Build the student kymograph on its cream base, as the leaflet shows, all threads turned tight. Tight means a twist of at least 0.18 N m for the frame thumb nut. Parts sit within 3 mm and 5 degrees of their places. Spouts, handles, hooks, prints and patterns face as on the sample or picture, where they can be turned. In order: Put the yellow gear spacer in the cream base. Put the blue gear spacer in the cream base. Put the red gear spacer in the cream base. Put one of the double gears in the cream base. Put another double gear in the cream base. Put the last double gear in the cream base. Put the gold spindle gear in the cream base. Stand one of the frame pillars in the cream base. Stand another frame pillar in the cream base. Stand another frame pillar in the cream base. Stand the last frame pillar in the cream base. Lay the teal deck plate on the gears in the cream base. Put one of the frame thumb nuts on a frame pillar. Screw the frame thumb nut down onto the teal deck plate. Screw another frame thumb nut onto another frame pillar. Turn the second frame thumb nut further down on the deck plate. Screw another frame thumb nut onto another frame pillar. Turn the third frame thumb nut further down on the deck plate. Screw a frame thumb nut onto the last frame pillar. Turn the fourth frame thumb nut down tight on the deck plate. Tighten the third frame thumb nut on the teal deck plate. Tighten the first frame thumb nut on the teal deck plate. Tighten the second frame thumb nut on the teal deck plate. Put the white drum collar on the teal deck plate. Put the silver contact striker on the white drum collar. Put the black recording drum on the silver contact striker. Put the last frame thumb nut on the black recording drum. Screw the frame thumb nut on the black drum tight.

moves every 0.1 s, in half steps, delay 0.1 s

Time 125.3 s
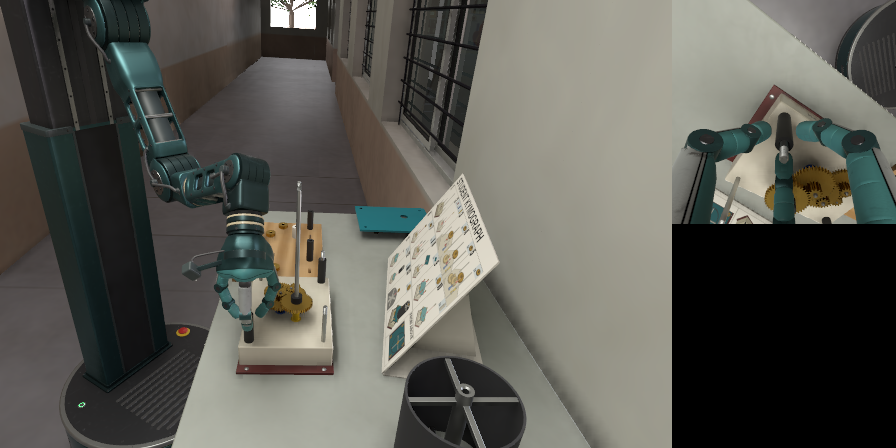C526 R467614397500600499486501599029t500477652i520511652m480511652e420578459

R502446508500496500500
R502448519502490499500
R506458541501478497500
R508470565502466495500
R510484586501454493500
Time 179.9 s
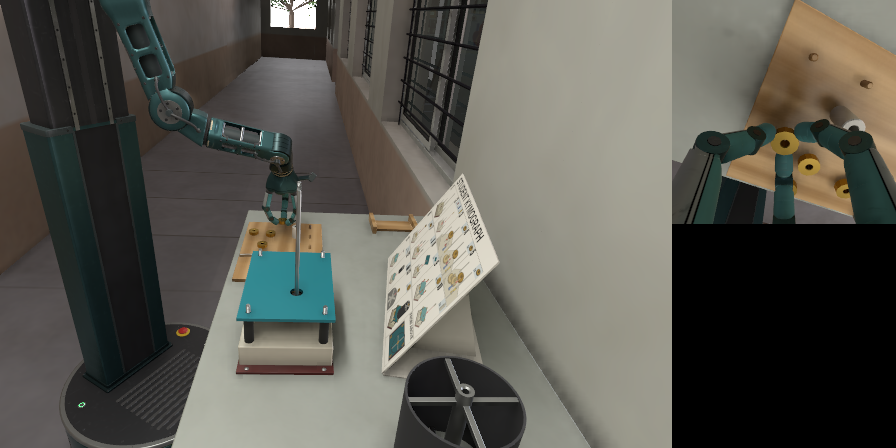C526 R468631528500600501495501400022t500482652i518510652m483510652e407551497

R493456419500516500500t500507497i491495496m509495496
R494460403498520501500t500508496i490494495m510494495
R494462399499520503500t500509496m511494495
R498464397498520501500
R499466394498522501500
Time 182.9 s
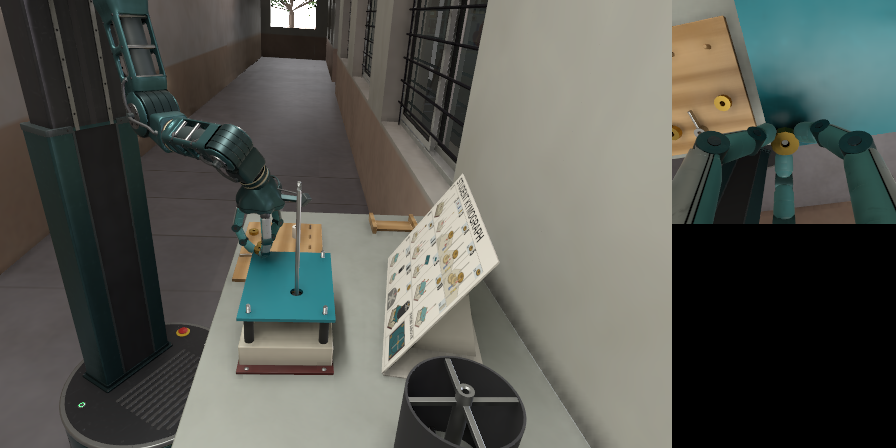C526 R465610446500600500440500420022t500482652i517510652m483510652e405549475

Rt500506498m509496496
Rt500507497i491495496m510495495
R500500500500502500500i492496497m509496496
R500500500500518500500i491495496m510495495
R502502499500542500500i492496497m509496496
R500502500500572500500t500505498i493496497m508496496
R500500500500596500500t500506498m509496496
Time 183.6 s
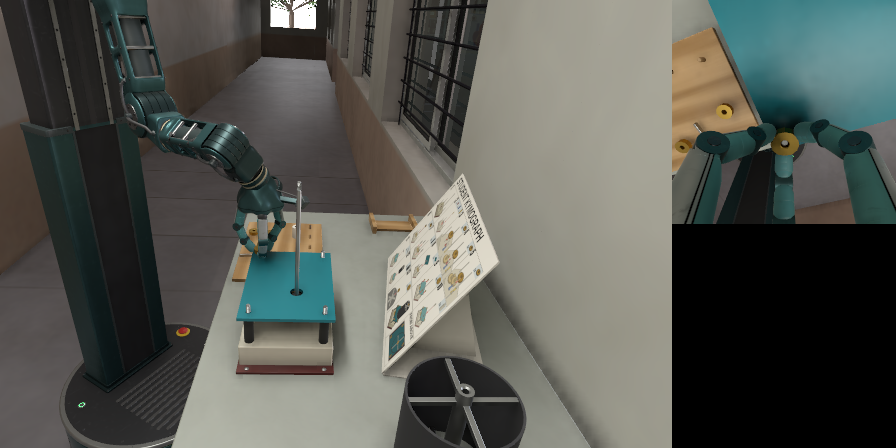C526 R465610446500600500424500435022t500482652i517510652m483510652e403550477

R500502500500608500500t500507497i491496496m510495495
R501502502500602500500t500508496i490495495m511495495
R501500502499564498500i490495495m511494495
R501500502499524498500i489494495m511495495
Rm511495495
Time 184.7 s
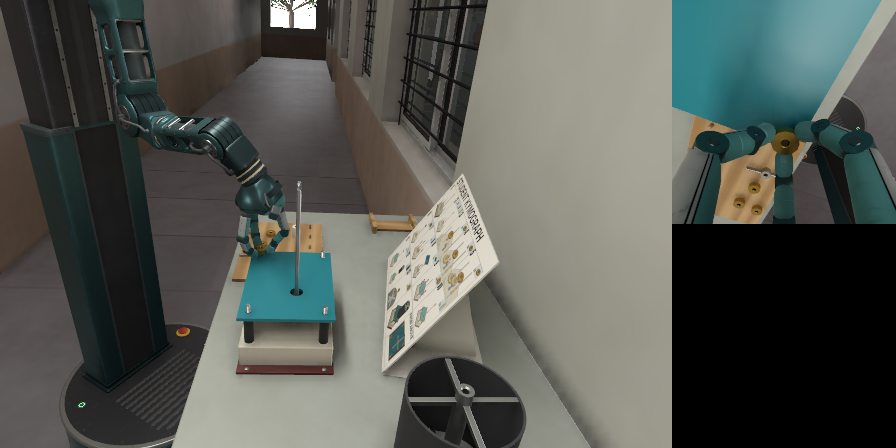C526 R465610446500600500400500502024t500481652i519511652m482510652e395553485

R500502500500434500500t500498500i502501500m498501500
R499500498500404500500t500493500i505503500m495503500
R499498498500390500500t500493500i505503500m495503500
R501498502502396499500t500494500i503502500
R503500521502436499500
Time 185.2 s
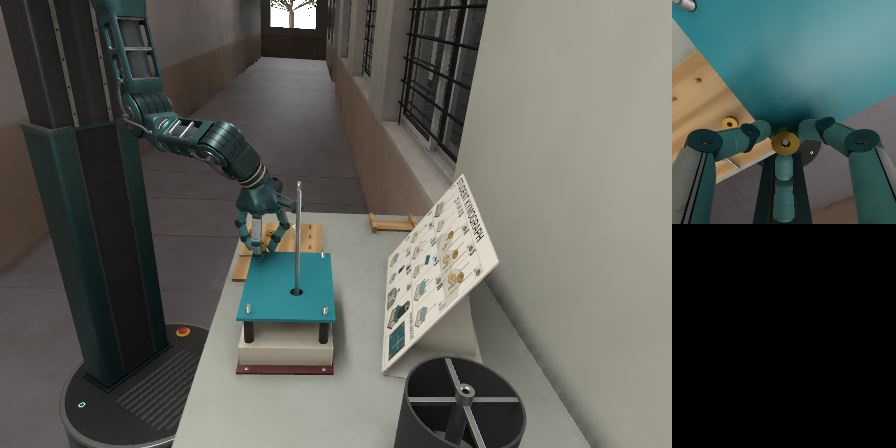C526 R465610446500600500426499433037t500474653i524514652m477513652e403550477

R500500538500476500500
R480500523
R460500495
R460502468i493496498
R479502455i491495497
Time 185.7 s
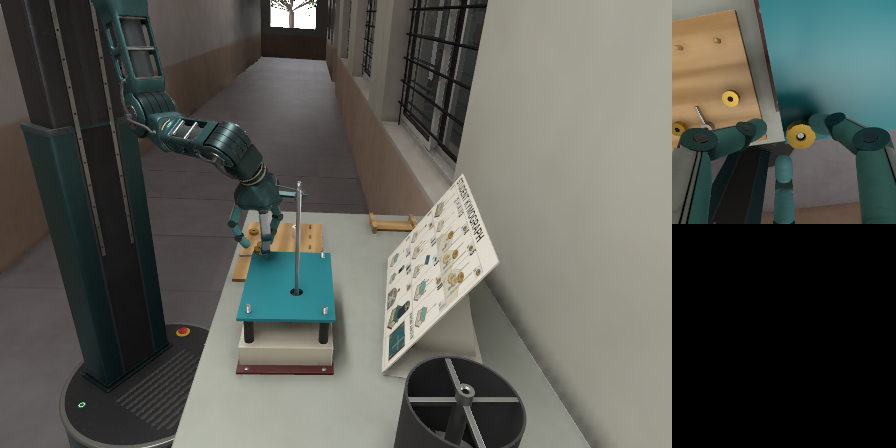C526 R462610449501600499441500419045t500472653i531518654m476514652e401551479

R513500452i494497498
R538500462i499500500
R556500478
R554502501t500509498
R534502530500502500500
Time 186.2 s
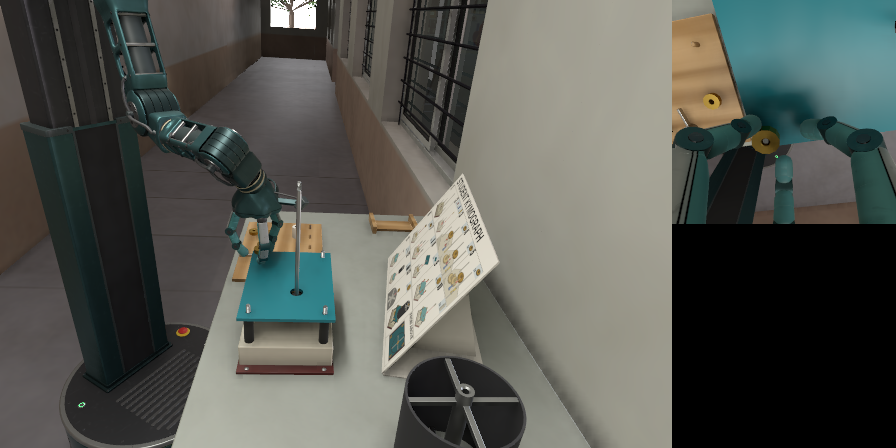C526 R466610441500600500441500419041t500469653i524514652m476514652e408548472

R511498548t500501500
R487500557
R470498545t500499500m509495498
R458500518
R451502485m501499500
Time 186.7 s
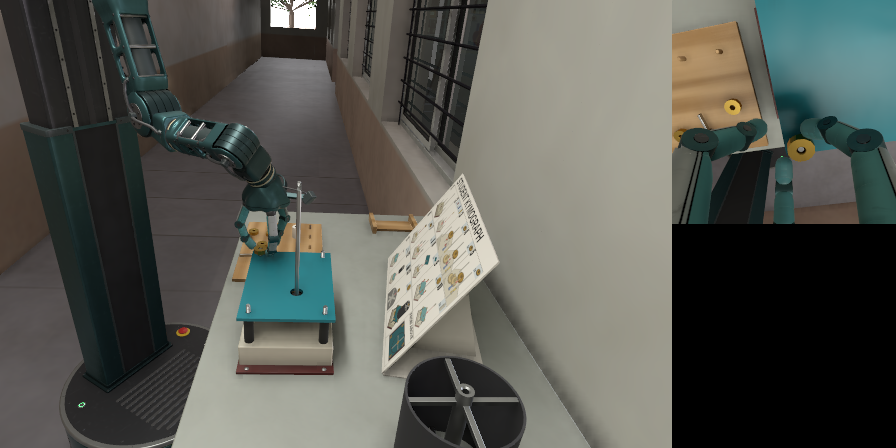C526 R467610451500600500440500420041t500472653i525515653m475515653e404550477

R455504461
R473504453i491495498
R509500454i495497499
R537500465i499499500
R557500480t500506499
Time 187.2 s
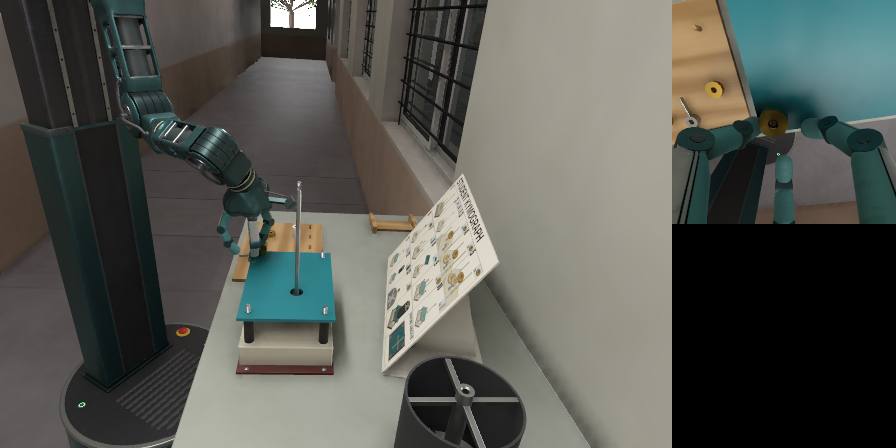C526 R461611443500600501441501419043t500465654i523513652m476514652e405549473

R555502500t500510498i501501500
R535502528
R511498548t500501500
R487498557t500499500
R470498545t500498500m509495497
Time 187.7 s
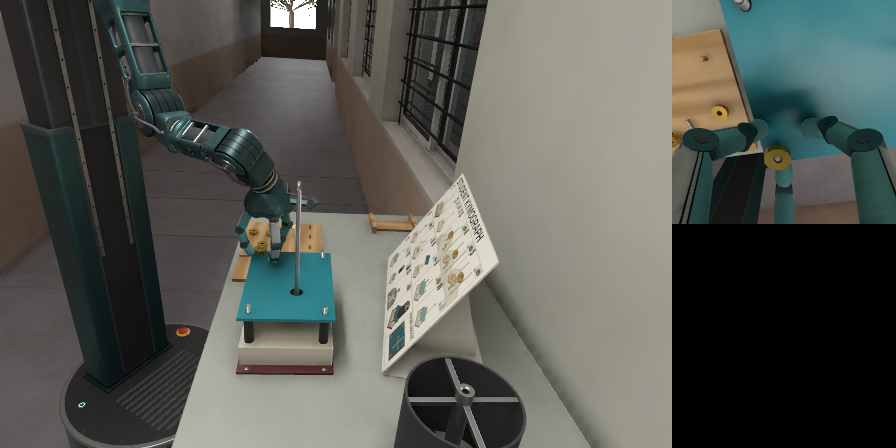C526 R469611445499600500440500420044t500474652i524514652m468518654e409548474

R458502518m505497498
R452504487m501499500
R456504463i493496498
R475502452i491495498
R509498454
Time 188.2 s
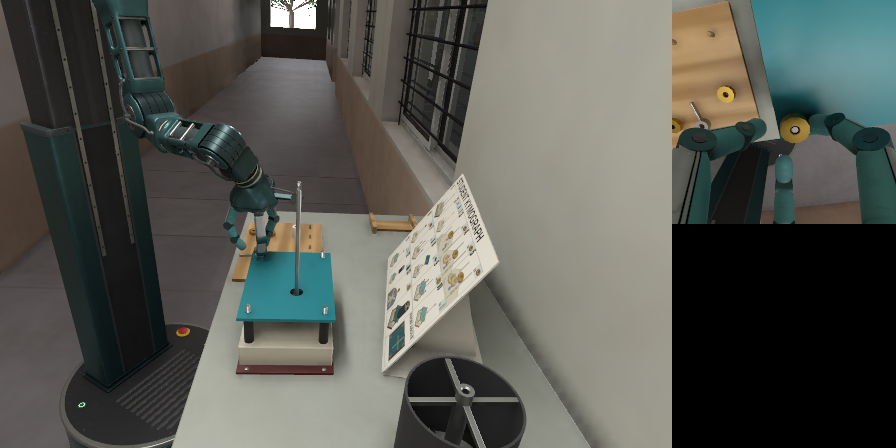C526 R461611447500600500440500420042t500472652i528516653m476514652e401551478

R537500465i499499500
R557500480t500506499
R555502500t500510498i501501500
R533502529
R511498548t500501500
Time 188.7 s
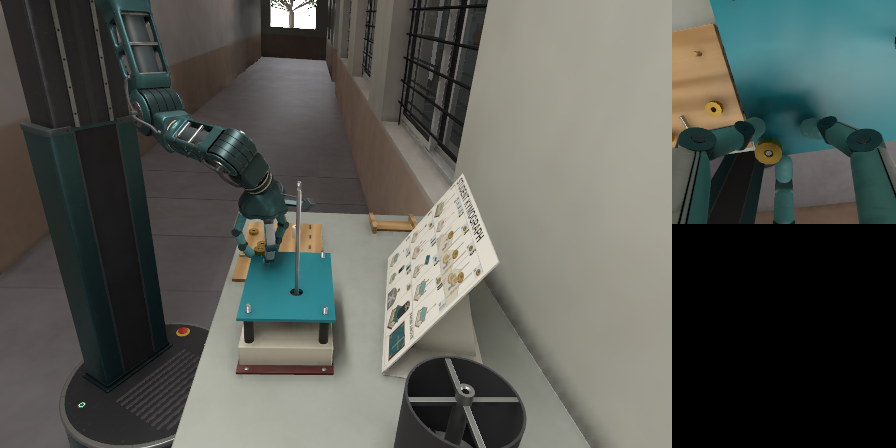C526 R469611442499600500440499420042t500473652i524514652m472516654e409547472

R488500559t500499500
R470500545m509495497
R457502516t500499500
R451502485m501499499
R456504463i494496499m499500501
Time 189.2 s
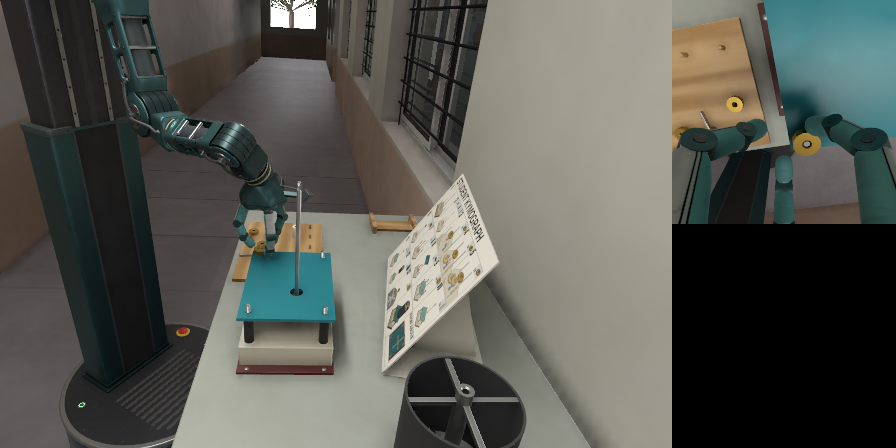C526 R464610451501600499441500420044t500472652i531518654m477513652e401551479

R475502452i491495498
R509498454
R537500467i499499500
R557500480t500506499
R555502499t500509498
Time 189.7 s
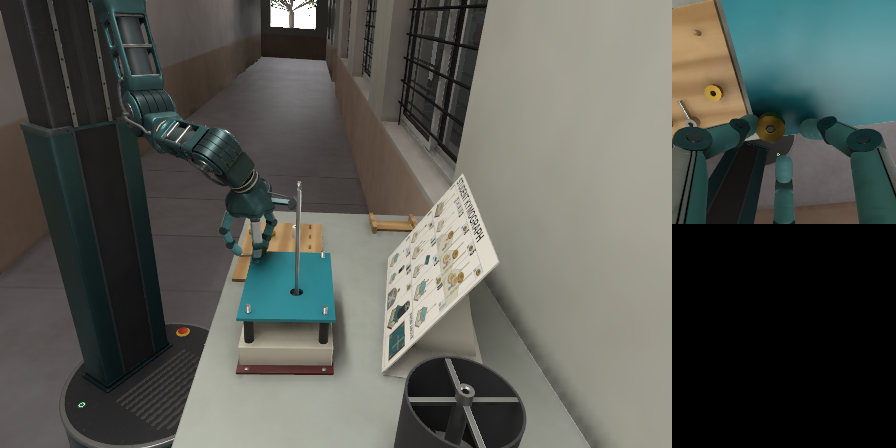C526 R462611443500600501441501419044t500464654i523513652m476514653e405549473

R535502528
R512498543t500501500
R484498536t500499500m506496498
R469498508m509495497
R476500496m507496498
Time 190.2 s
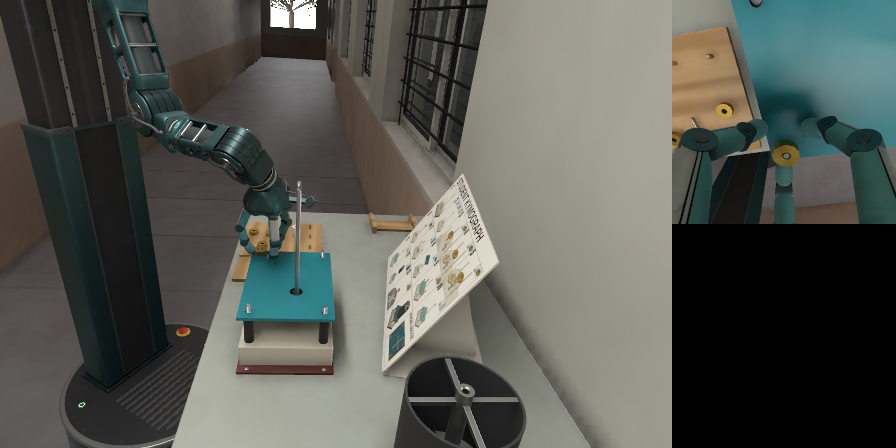C526 R468611446500600500440500420042t500473652i524514653m472516654e407549474

R490502494m501499500
hold
R498500496
R500500504m499501500
R503500525
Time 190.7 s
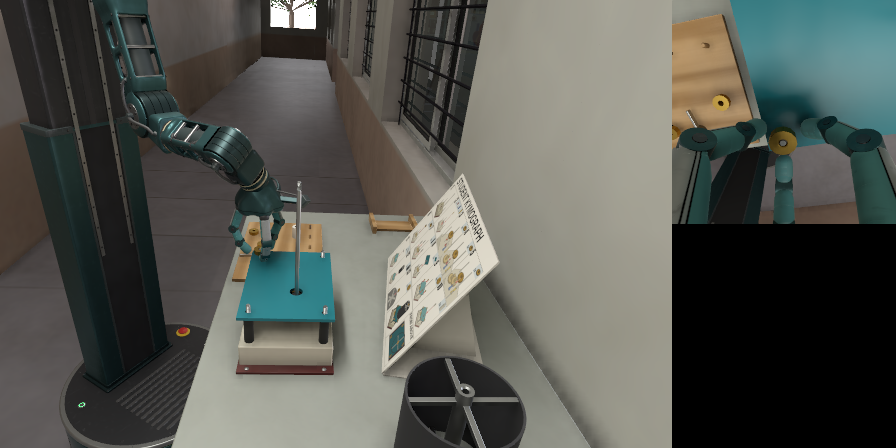C526 R465611445500600500440500420039t500472652i524514653m476514652e405549475

R502502541
R482502524
R462502494
R460502468i493496498
R479500455i491495497
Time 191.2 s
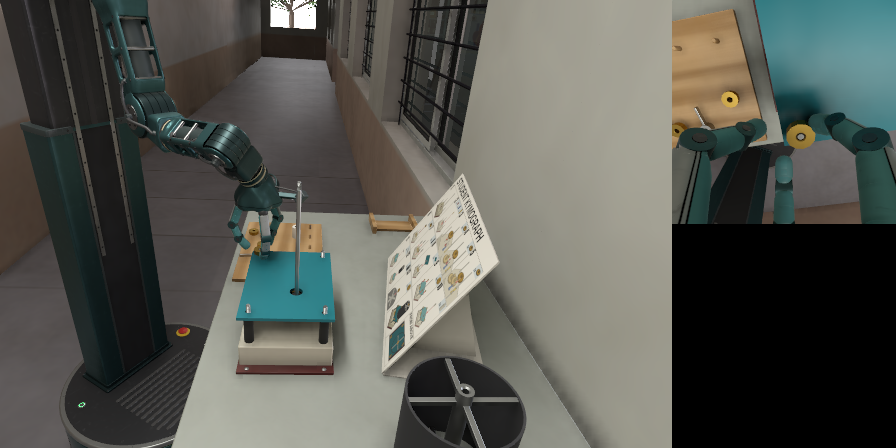C526 R462611449500600499440500420045t500472652i531518654m476514652e401551479

R512500455
R537500465i499500500
R556500478t500505499i501501501
R553502499t500509498
R534500530
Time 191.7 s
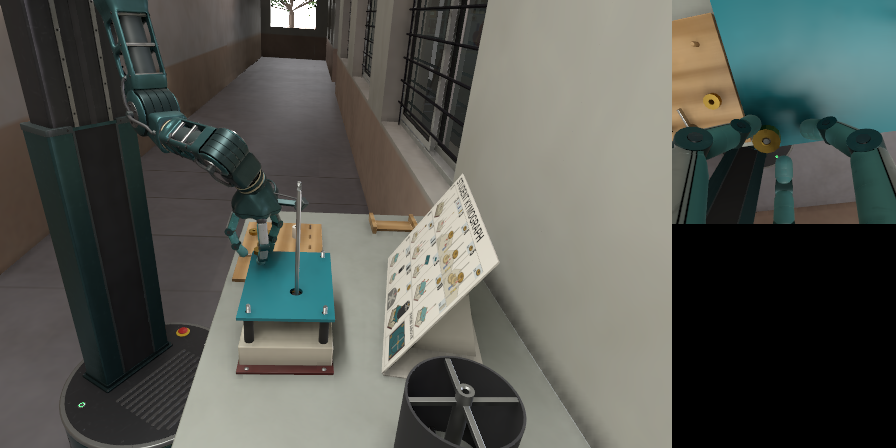C526 R467611441500600500440500420040t500470653i524514652m476514652e409547471

R512498549t500501500
R487500557m506496499
R470500543t500499500m509495498
R457500516t500499500
R452502487m501499499
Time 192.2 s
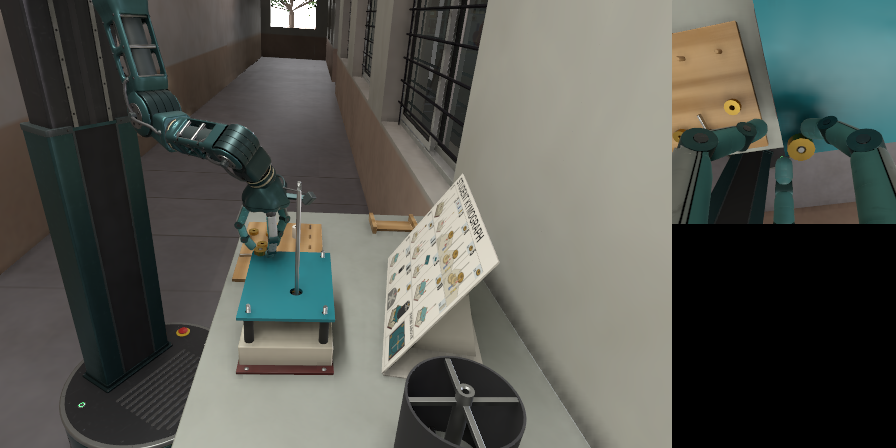C526 R467611451500600500440500420041t500473652i526515653m475515653e404550477

R456504463i493496498m499500500
R475502452i491495497
R510500456i494497498
R537500467i499499500
R556500478t500506499i501501501
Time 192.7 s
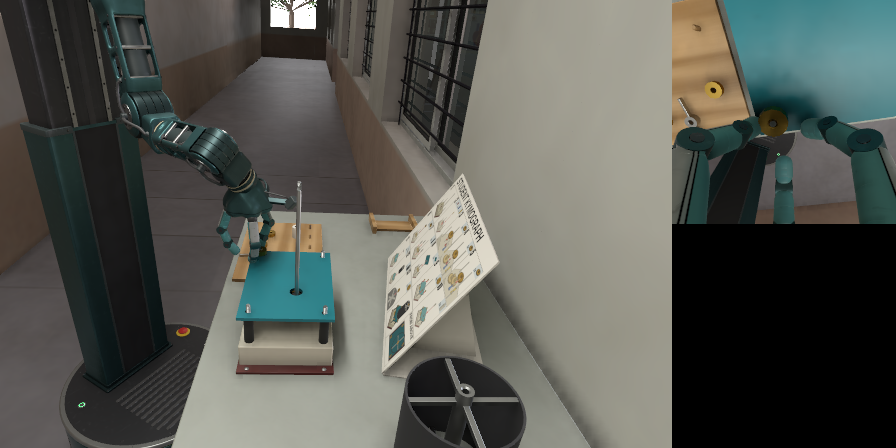C526 R460611444500600501441501420042t500467653i523513652m476514652e403550475

R555502499t500509498
R533500529
R510498549t500501500
R488498559t500499500m506496499
R471500547m509495498
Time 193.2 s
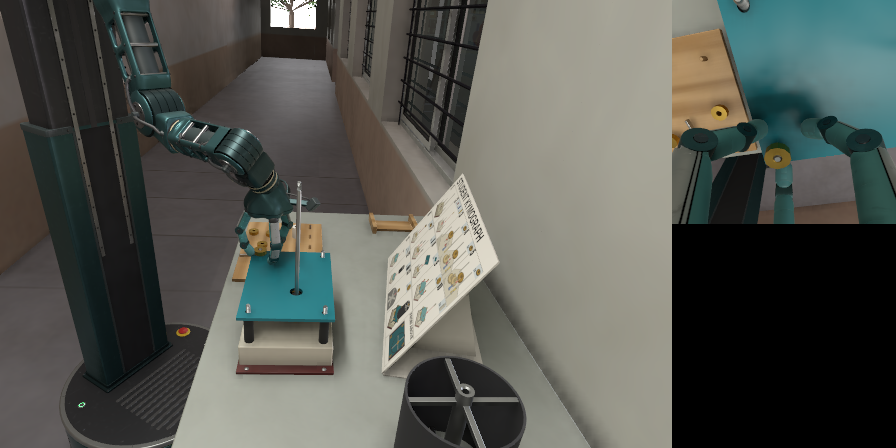C526 R469611445499600500440500420044t500473652i524514653m469518654e408548474

R458502518m505497499
R451502485m501499500
R455504461i493496498
R473502453i491495497
R509500454i494497498
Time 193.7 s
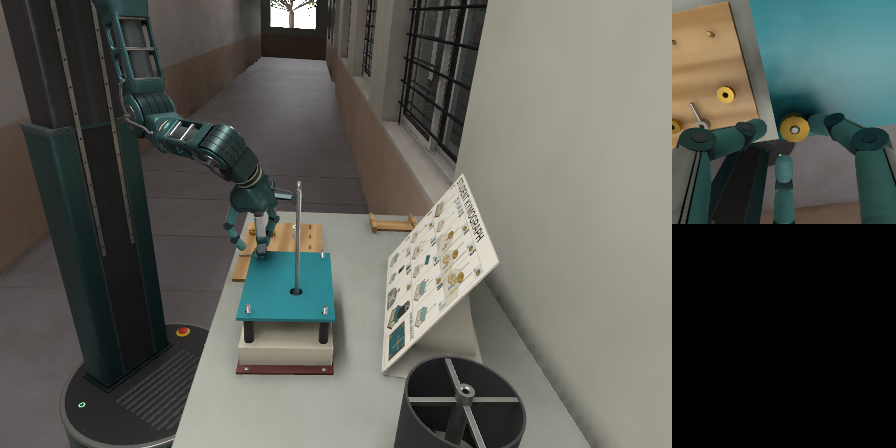C526 R460611446500600500440500420040t500472652i526515653m476514652e402550477

R537500465t500501500i499499500
R557500480i501501500
R555502500t500510498
R535500528t500505499i501501500
R511498548t500501500
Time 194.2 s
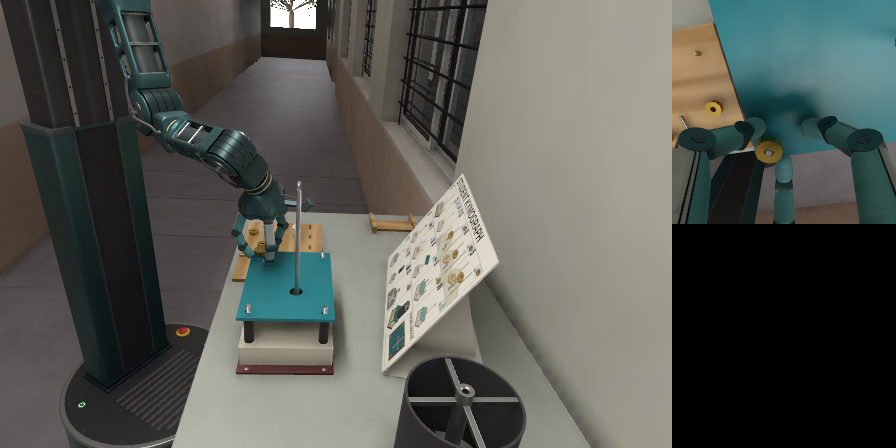C526 R469611442499600500440499420042t500472652i524514652m472516653e409547472

R487500557t500499500
R471500547m509495497
R458500518t500499500m505497498
R451502485m501499500
R456504463i493496498
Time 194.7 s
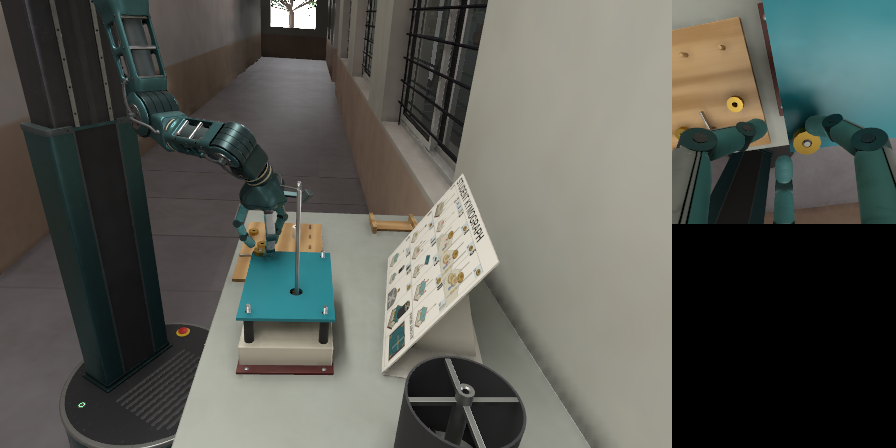C526 R465610451501600499440500420044t500472652i531518654m476514652e403550478

R475502452i491495498m499501501
R509498454
R537500465i499499500
R557500480t500506499
R555502500t500510498
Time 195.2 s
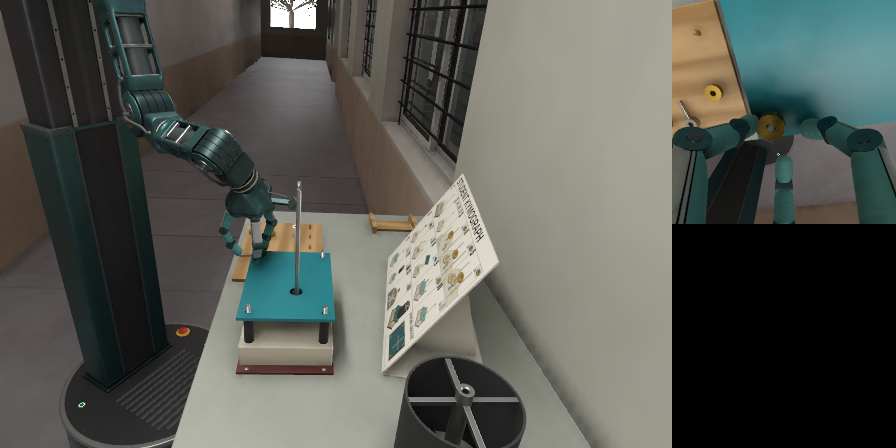C526 R464611442500600500441500420043t500466654i523514652m476514653e407548472

R535500528
R511498548t500501500
R487500557t500499500i501501500m507496498
R471500547t500498500m509495497
R458502518m505497498
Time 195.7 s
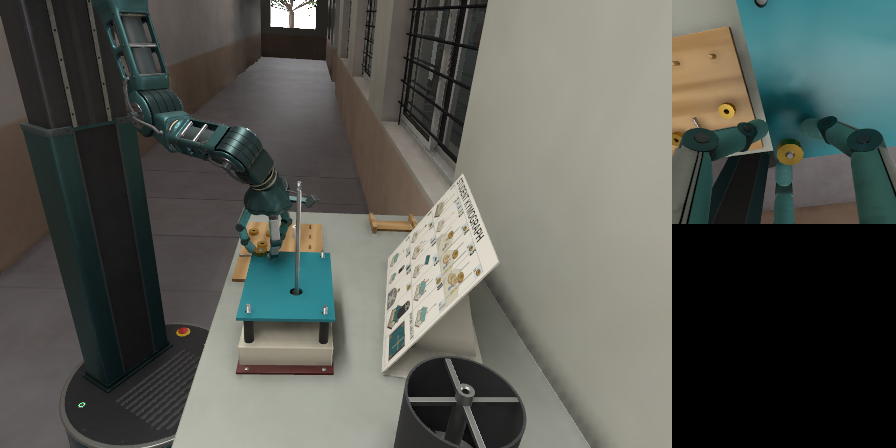C526 R468611448500600500440500420041t500473652i524514652m472516653e407549475

R451502485m501499500
R455504461i493496499m499500501
R473502453i491495498
R510498456i494497499
R534500469i499499500
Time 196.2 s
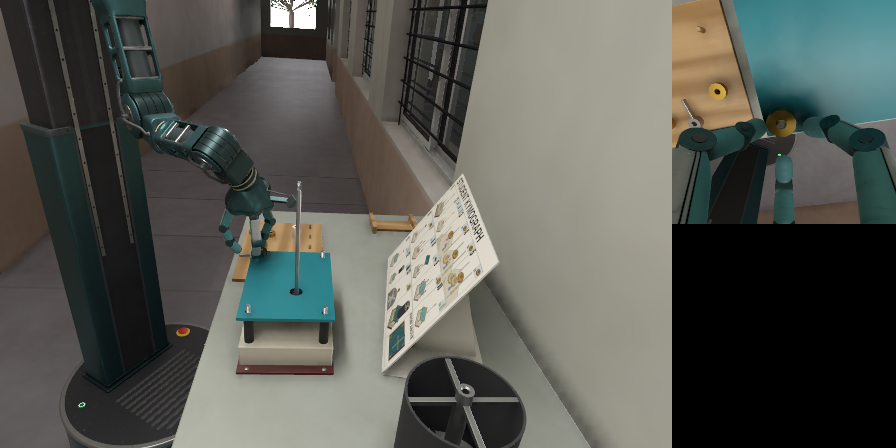C526 R459611444500600501440501420042t500468653i524514652m476514653e403550475

R539500493t500506499
R526502517t500509498i502501500
R506504522t500507499
R499500512t500501500
hold
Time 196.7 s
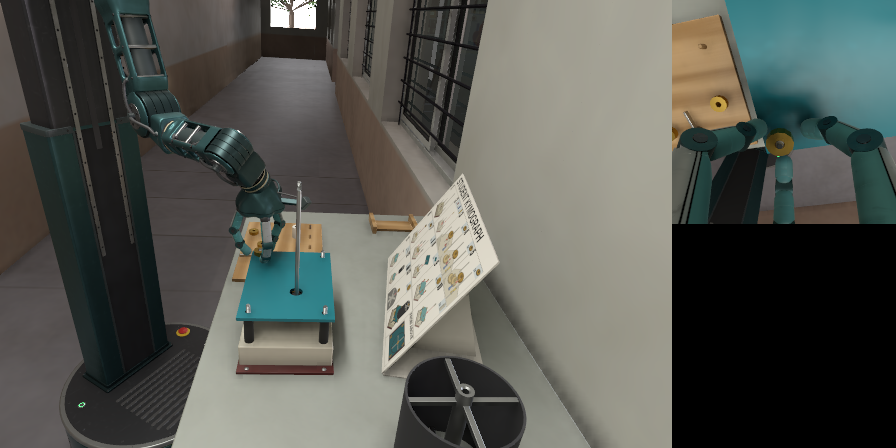C526 R465611445500600500440500420038t500474652i524514652m476514653e405549475

hold
Rt500499500
Rt500499500
hold
R501500497
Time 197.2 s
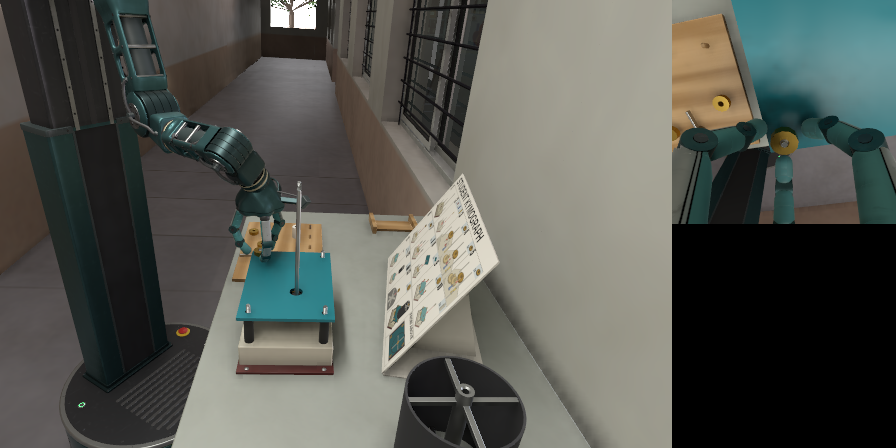C526 R465611446500600500440500420040t500472652i524514652m476514653e405549475

Ri500500501
hold
hold
R500502500
R500496500
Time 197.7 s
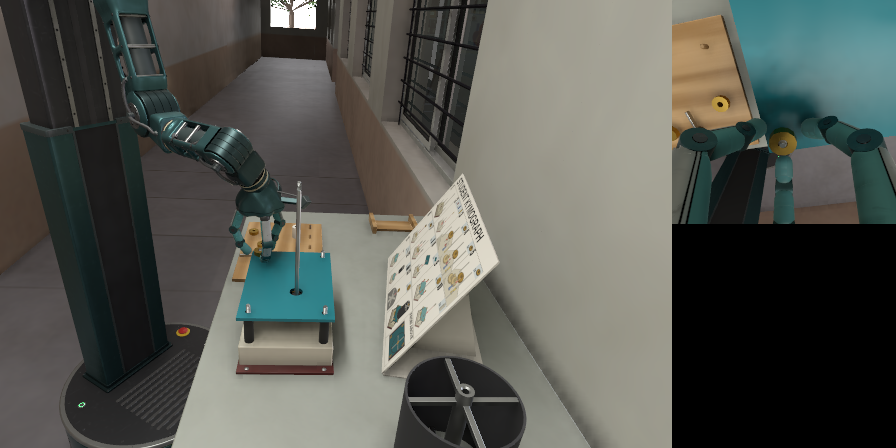C526 R465611445500600500440500420040t500472652i524514653m476514653e405549475

R498488501
R497476508500498500500
R494464520500496500500
R489466543500490500500
R480478571500484500500
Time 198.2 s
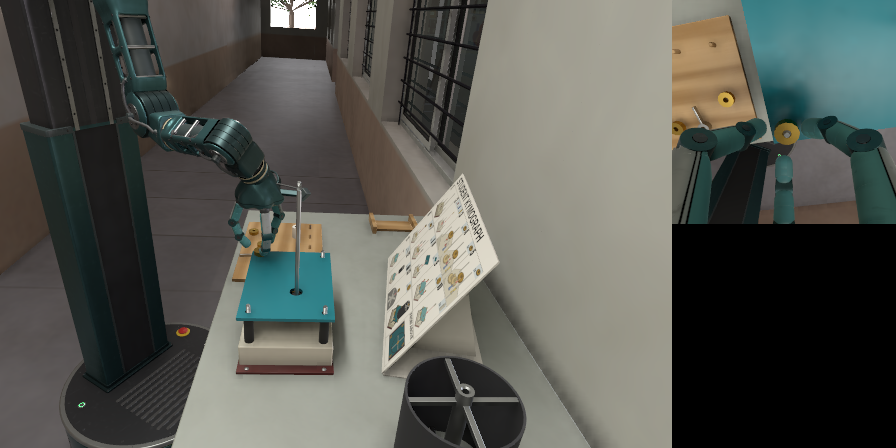C526 R465606447500600500441500419040t500472652i524514653m476514653e404550476

R475494592501482502500
R473508603501482502500
R472520606500480500500
R472526606502478499500
R474530605502476499500
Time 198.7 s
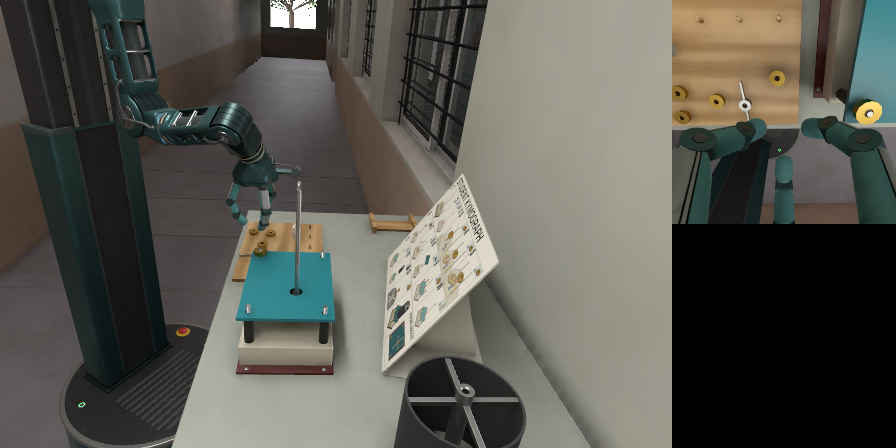C526 R458606471499600499455499411040t500472652i524514653m476514653e393553488

R475536602502472499500
R477542601502474499500
R479546601502482499500
R480546598502490499500
R482546593503494501500
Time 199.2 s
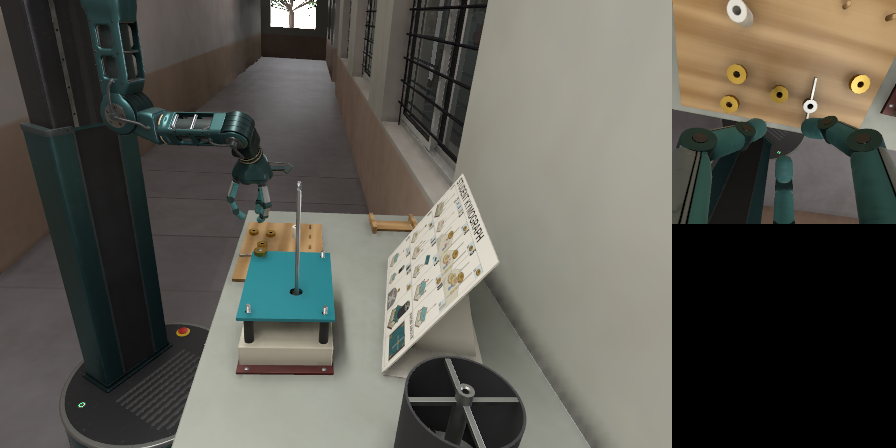C526 R452616499500600499476499403040t500472652i524514653m476514653e383553493

R486540578
R490530553502498499500
R495516531
R499506512
R499502503
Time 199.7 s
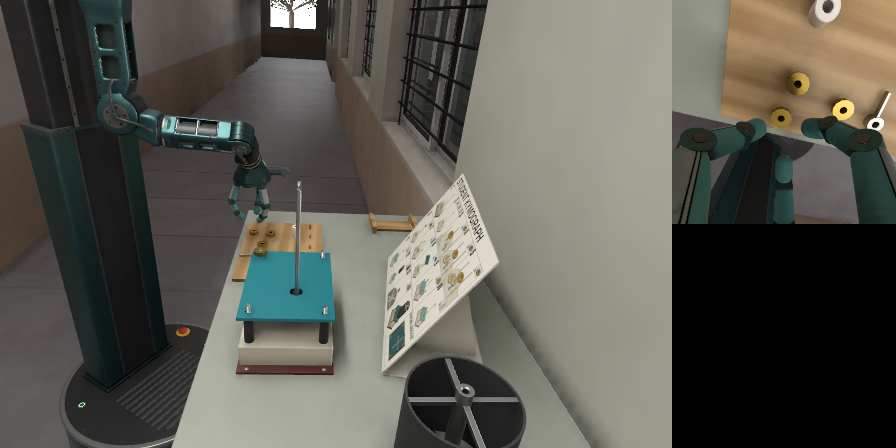C526 R448625517500600500479500402040t500472652i524514653m476514653e381553492

hold
hold
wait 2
R500498500
R498498501
hold
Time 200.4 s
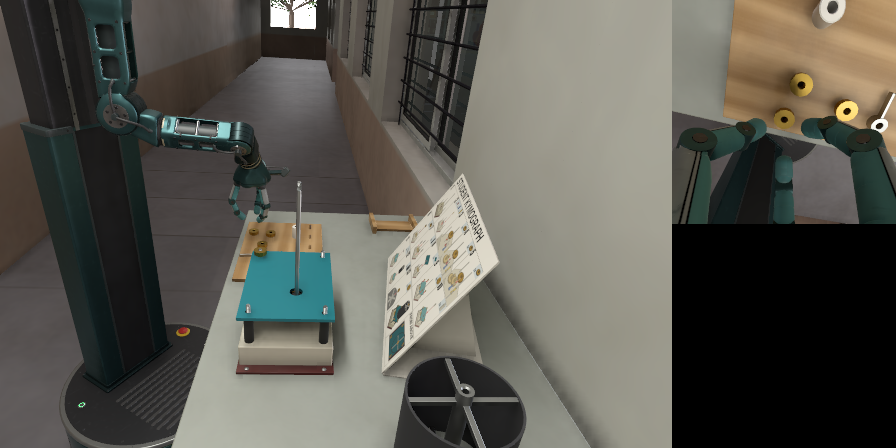C526 R448625518500600500479500402040t500472652i524514653m476514653e380553492

hold
hold
R502510499
R502522499
R502534499
R502542499
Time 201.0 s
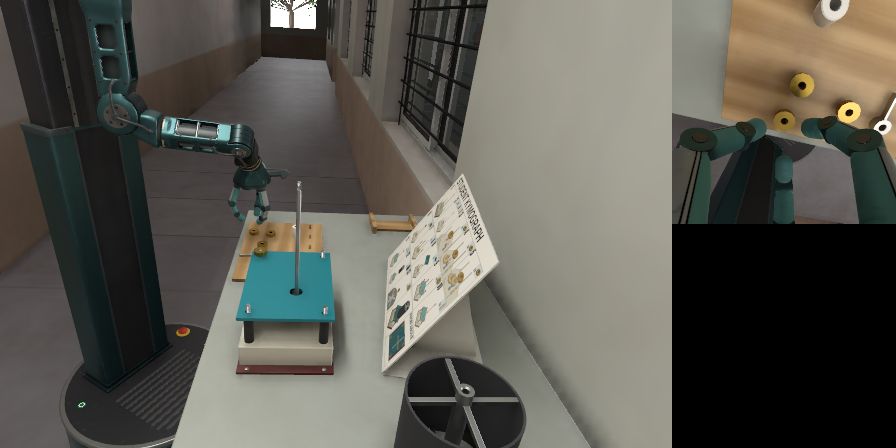C526 R448628517500600500479500402040t500472652i524514653m476514653e382553492

R502540499
R502532499
R502522499
R500514500
hold
